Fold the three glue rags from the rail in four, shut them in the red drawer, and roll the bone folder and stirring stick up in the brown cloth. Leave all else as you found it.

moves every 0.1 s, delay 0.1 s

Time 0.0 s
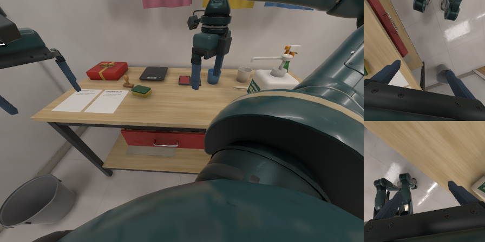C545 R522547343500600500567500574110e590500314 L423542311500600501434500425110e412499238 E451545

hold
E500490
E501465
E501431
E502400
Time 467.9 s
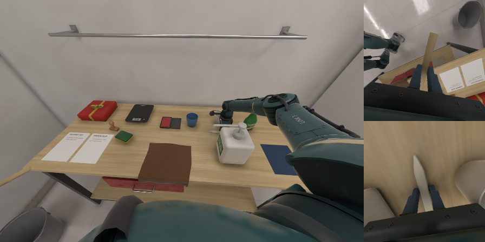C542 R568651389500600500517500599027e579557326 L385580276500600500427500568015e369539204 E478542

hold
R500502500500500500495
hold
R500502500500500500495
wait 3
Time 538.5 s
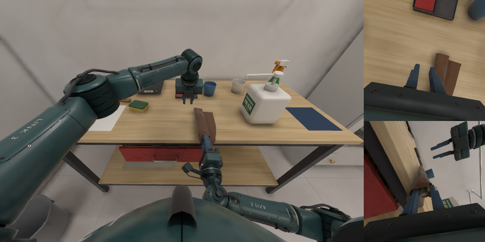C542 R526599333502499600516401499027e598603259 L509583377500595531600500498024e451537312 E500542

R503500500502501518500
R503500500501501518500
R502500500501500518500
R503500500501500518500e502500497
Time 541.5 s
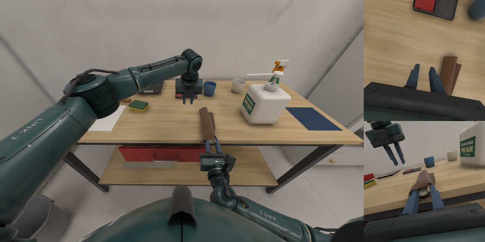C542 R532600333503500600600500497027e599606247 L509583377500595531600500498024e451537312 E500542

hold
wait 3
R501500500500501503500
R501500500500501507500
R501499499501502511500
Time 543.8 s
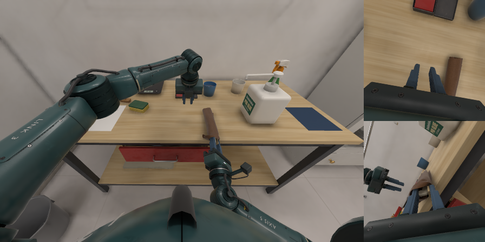C542 R536600332509500600563578494026e594609237 L509583377500595531600500498024e451537312 E500542

R503500500501502515500
R503500500501502515500
R502501500501502514500
R502501500500501512500
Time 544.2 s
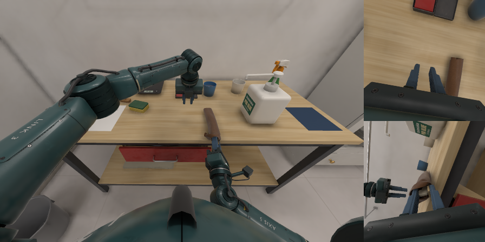C542 R537600332512499599544590495026e593610236 L509583377500595531600500498024e451537312 E500542

R502500500500501509500
hold
hold
R500501500499500501500
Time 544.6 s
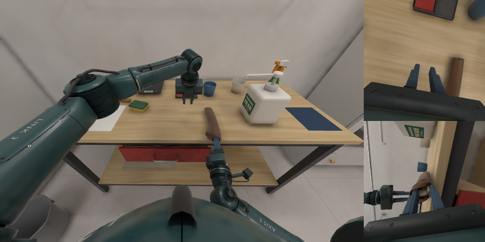C542 R538600332512500599535594496026e592610235 L509583377500595531600500498024e451537312 E500542

hold
R500500500
hold
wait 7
R500501500499500500520 L500500500500500500495
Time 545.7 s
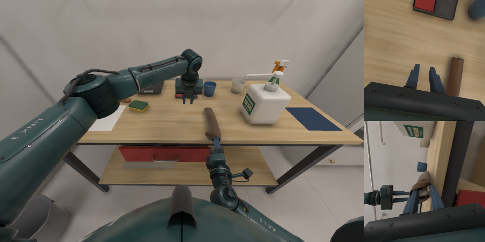C542 R538600332512500599534594496026e592610235 L509583377500595531600500498024e451537312 E500542

R500501499500500500500 L501500500
R501502499 L501500500500500500495
R501502500 L502500500500500500495
R501502501 L502500500
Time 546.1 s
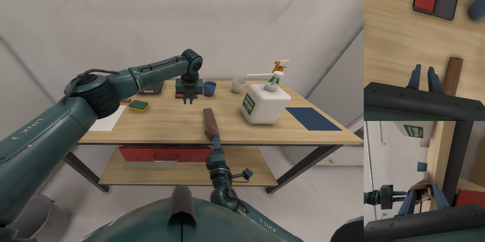C542 R538600332512500599534594496046e592610235 L509583377500595531600500498014e451537312 E500542

R501502500 L503500500500500500496
R501502500 L503500501
L504500501
R500501500 L504500501
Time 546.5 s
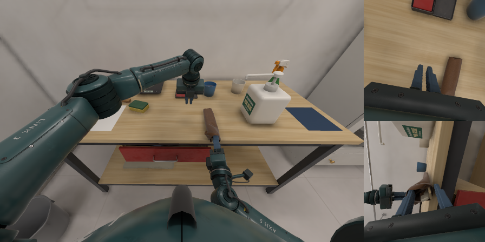C542 R538601332512500599534594496046e593610235 L511583377500595531600500498010e453537312 E500542

R500501500 L504500500
L505500500
L506500501501501500503
R500500498 L507500502502502499503
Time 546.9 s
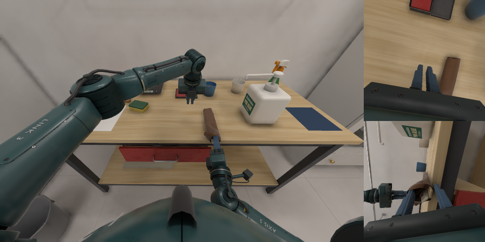C542 R539601332512500599534594496046e593610235 L513583377500595531600500498011e455537311 E500542

R500500497 L508501502504504499496
R499500495 L511502503505505499500
R499500493 L513502504505505500500
R499500492 L515503505504504500500
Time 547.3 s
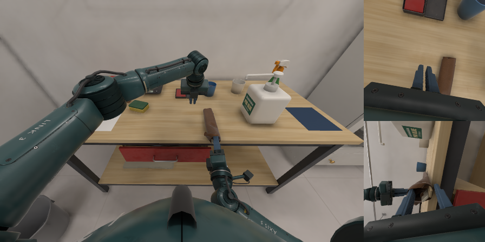C542 R538601331512500599534594496046e593610233 L517584378503593537600500492007e457538311 E500542

R499500492 L515503504504504499500
R499500493 L515504504505505499500
R500500493 L515504504505505499503
R500500493500499502500 L516504504504504499503
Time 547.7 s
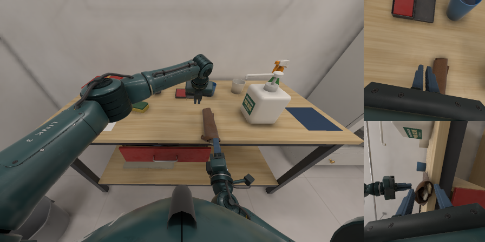C542 R538601328512500599534594496046e593610231 L523585380507590542599500486007e461540311 E500542

R499500494501498505500 L515504504503504499503
R499499495501498506500 L516506503503504500497
R500498495501498506500 L516507504504504499500
R500498495500498507500e506497499 L516507504504504499500
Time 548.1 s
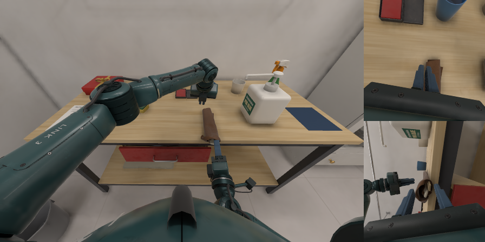C542 R538601325510500600528596497046e595609229 L530587381510588546598500480004e466541309 E500542

R499498495500498507500 L515507504503504499500
R499497495501498506500 L517509503503504499500
R499497495501498506500 L517509503503503499500
R500498496500498505500 L514507503503503500500
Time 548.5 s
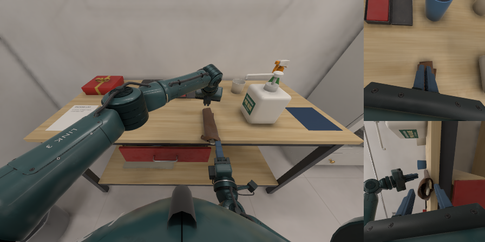C542 R537600323507500600519598499046e597608228 L536591383514586549597499475004e472544307 E500542

R500499497500499504500 L510505502502502500500
L505503501
hold
hold
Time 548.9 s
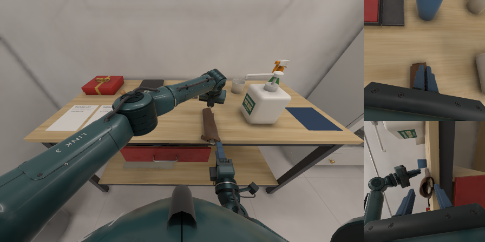C542 R537600322506500600514599499046e597607227 L540593383515585551596500472004e476545305 E500542

R500499502498500501500 L499503500
R500498503495499503500 L498505500
R500497505491499505500 L497508501
R500497506489499506500 L497510501
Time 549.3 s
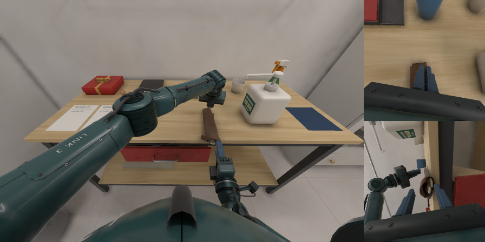C542 R537599323505505600511599495046e597607228 L539594383515585551596500472004e475546306 E500542

R500496507488499507500 L496512500
R500496507488499507500 L496511500
R499497505490500505500 L497509500
R499498503492500504500 L498506501
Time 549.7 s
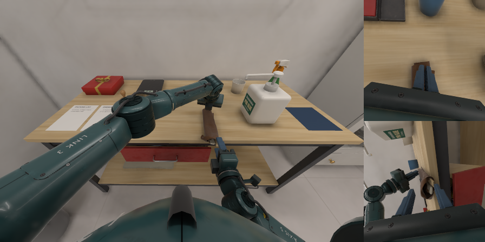C542 R537598325502522597502597478046e595609232 L538598384515585551596500472004e473548306 E500542

hold
L499501500
L500501499501501500500
hold
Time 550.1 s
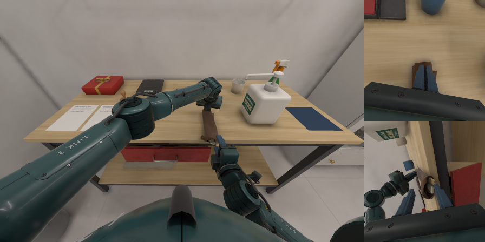C542 R537597326502527596499596473046e594609234 L537600384515585551596500472004e472549307 E500542

L500500500500500500500
hold
hold
R500500501 L501500500
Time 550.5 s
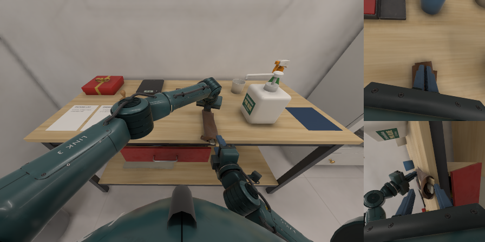C542 R537597326502527596499596473046e594609234 L537600384515585551596500472004e472549307 E500542

hold
L501501500
L500503500
L500504500
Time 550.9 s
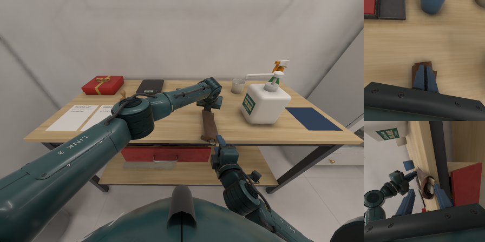C542 R537597326502527596499596473046e594609234 L537600384515585551596500472004e473549306 E500542

L500504500
L500503500
L500503500
L500503500
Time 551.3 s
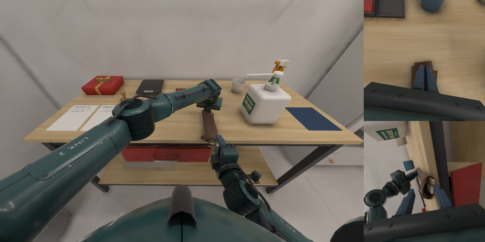C542 R537597326502527596499596473046e594609234 L537602384515585551596500472004e473550306 E500542

L500504500
L500504500
L500500500
hold
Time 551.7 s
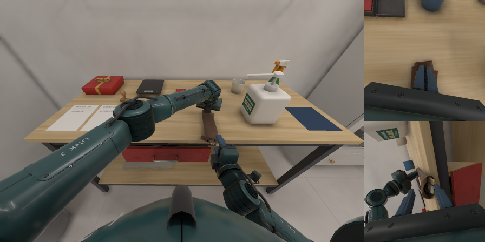C542 R537597326502527596499596473046e594609234 L538602384515584551596500472004e473550306 E500542

hold
hold
hold
hold
hold
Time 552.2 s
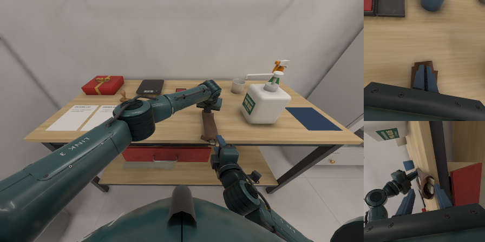C542 R537597326502527596499596473046e594609234 L538602384515585551596500472004e473550306 E500542

R500500501
R499500502
R499500503
R498500504
R499500505
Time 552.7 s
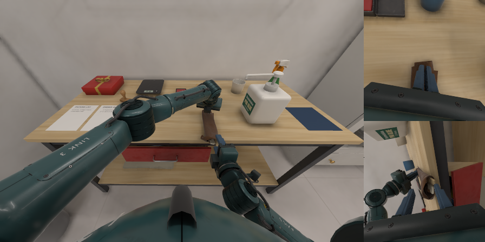C542 R536597327502527596499596473046e593610235 L538602384515585551596500472004e473550306 E500542

R499500506
R500500506
R500500506
R500500506
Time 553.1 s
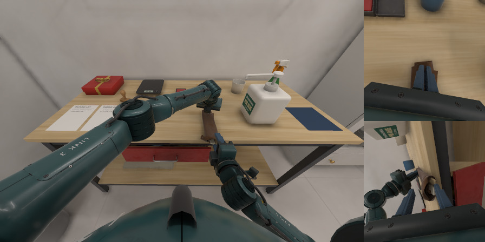C542 R536597330502527596499596473046e593610237 L538602384515585551596500472004e473550306 E500542

R500500506
R500500506
R500500505
R500500505
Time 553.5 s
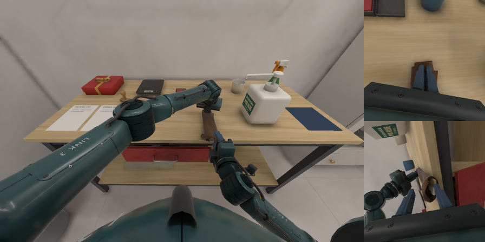C542 R536597332502527596499596473046e592610238 L538602384515585551596500472004e473550306 E500542

R500500506
R500500506
R500500506
R500499506
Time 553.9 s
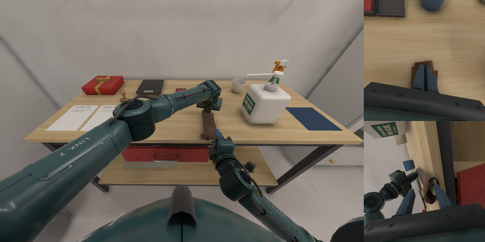C542 R536597334502527596499596473046e591611240 L538602384515585551596500472004e473550306 E500542

R500499506
R500499505e502498507
R500499505e502498507
R500500506
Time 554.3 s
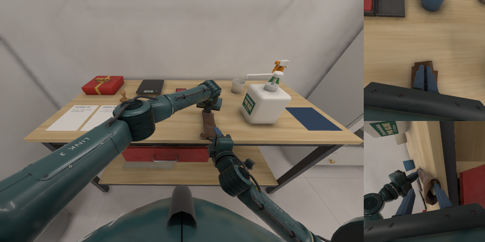C542 R536597337502527596499596473046e591610242 L537602384515585551596500472004e473550306 E500542

R500500506
R500500506
R500500506
R500500505
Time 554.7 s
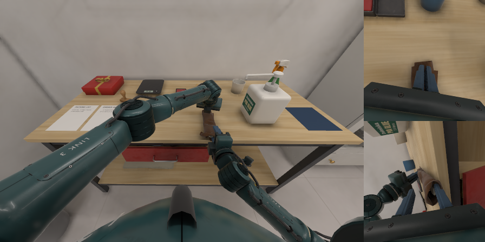C542 R536597339502527596499596473046e591610244 L538602384515585551596500472004e473550306 E500542

R501500504
hold
R500500501
hold
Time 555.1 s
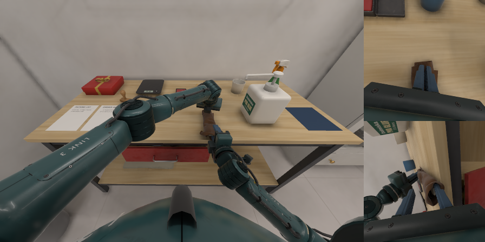C542 R536597340502527596499596473046e591610245 L538602384515585551596500472004e473550306 E500542

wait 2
R500500499
R500500498
R501499496
R501499494
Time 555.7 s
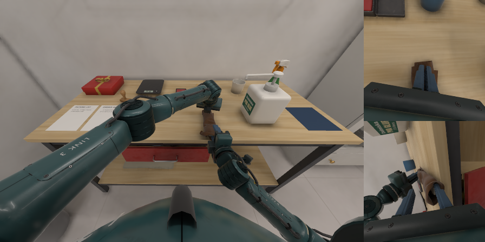C542 R536597340502527596499596473046e591610244 L538602384515585551596500472004e473550306 E500542

R500499492
R500499491
R500498489501500500500
R500498486 L500499499
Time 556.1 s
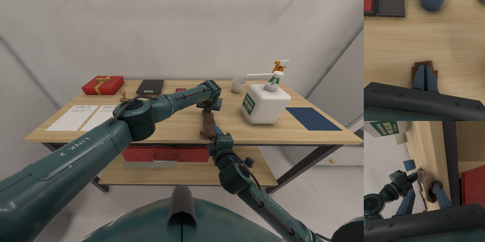C542 R537596336502527596499596473046e591610241 L538602384515585551596500472004e473550306 E500542

R499498485502500500500e505499489
R500498485502500499500 L499497500
R500498486503500499500 L499493500
R500498487504500500500 L499487499
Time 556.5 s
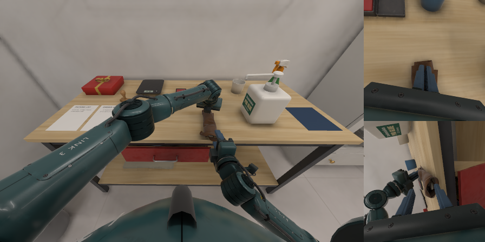C542 R537595330502524597500597476046e593610236 L537601384515585551596500472004e472549306 E500542

R500497488504500500500 L499481498
R500496489504500500500 L497477498
R500497492 L497478498
R500498494502500500500 L498484498
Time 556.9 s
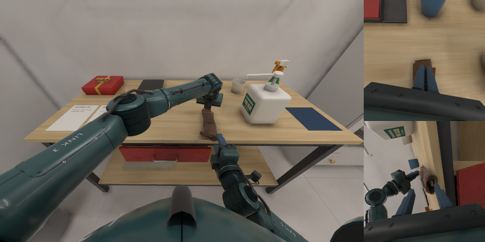C542 R536594325502519598500598481046e594609231 L536593383515584551596500472004e469545308 E500542

L499491499
hold
hold
hold
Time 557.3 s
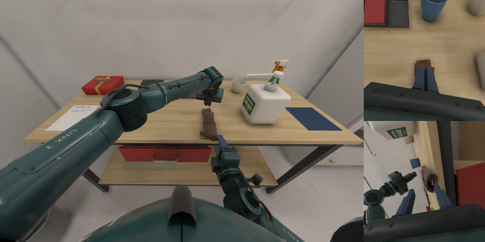C542 R536594324502518598500598482046e594609230 L536590382515585551596500472004e468544308 E500542

L497492495499499501540
L492483488498498501540
L485473482497496501540
L478469478496495501540
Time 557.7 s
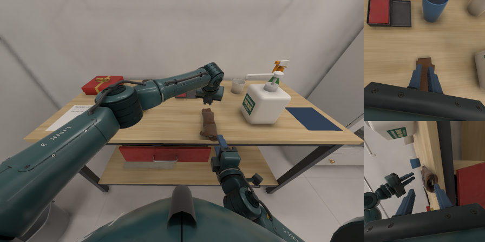C542 R536594324502518598500598482046e594609230 L533584378513586550597500475025e463541310 E500542

L475471477495495501540
L472476477495495501540e469484504
L470482478496495501537e469485503
L467485479496495501500e466489501
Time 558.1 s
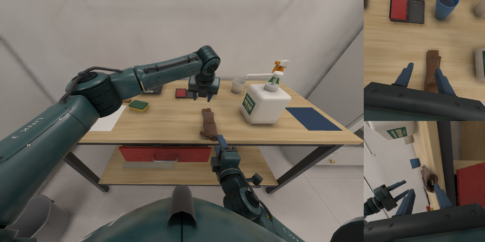C542 R536594324502518598500598482046e594609230 L522573369508589546598500482061e450534312 E500542

L465488480496495501500
L462488481496495500500
L460489481496496500500
L457491482495496501500
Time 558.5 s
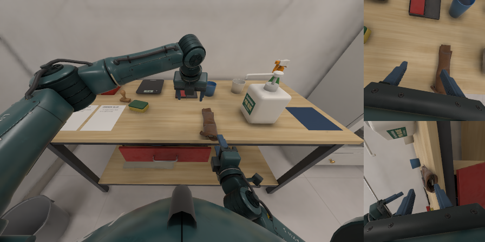C542 R536593324502518598500598482046e594609230 L506568360506591542599499488080e434532311 E500542

L456492483495495501500
L453494484496495501500
L450495485496496500500
L450497486496496500500
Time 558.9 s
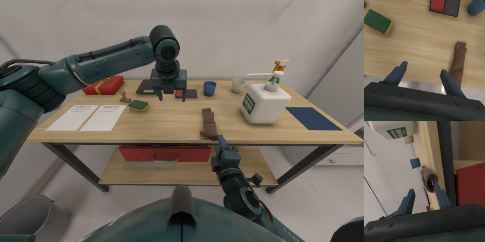C542 R536593324502518598500598482046e594609230 L487565354503593537600500494080e418532307 E500542

L457499489496496501500
L468500492
L482500496
L493500499499499500500
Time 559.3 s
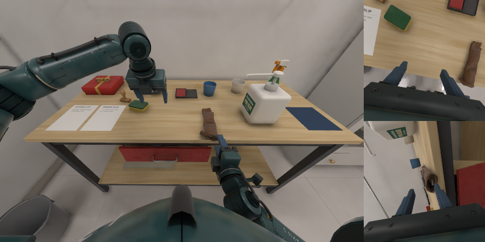C542 R536593324502518598500598482046e594609230 L473564350501594534600500498080e407533303 E500542

hold
hold
B499500500
B491500500
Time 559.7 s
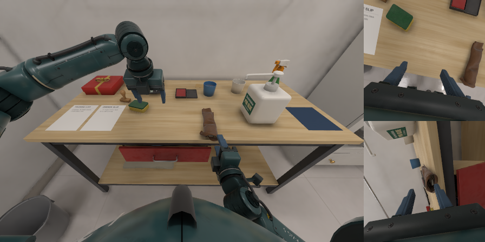C542 R536593324502518598500598482046e594609230 L473565350501594533600500498080e407533303 E500542

B476500500
B460500500
B449500500
B446500500
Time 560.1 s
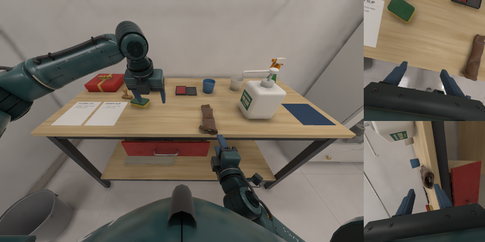C542 R536593324502518598500598482046e594609230 L473565350500594533600500498080e407533303 E500542

B451500500
B463500500
B480500500
hold
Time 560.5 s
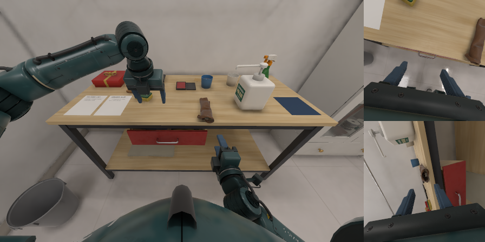C542 R536593324502518598500598482046e594609231 L473564350500594534600500498080e407533303 E500542

hold
hold
hold
hold
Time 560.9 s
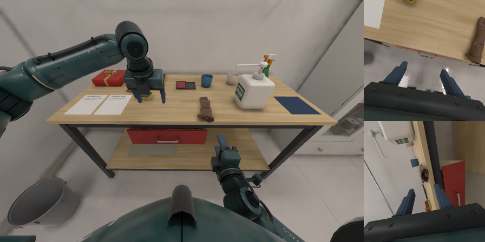C542 R536593324502518598500598482046e594609230 L473564350500594533600500498080e407533303 E500542

hold
hold
hold
hold
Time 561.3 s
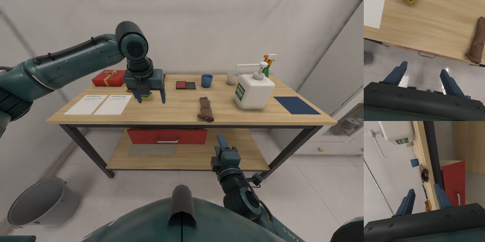C542 R536593324502518598500598482046e594609230 L473564350500594533600500498080e407533303 E500542

hold
hold
hold
hold
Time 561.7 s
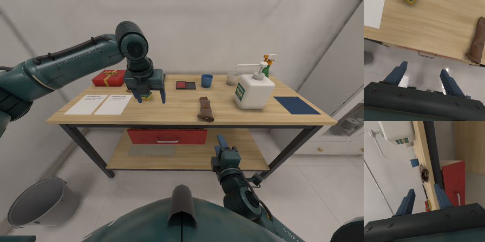C542 R536593324502518598500598482046e594609230 L473564350500594533600500498080e407533303 E500542

done
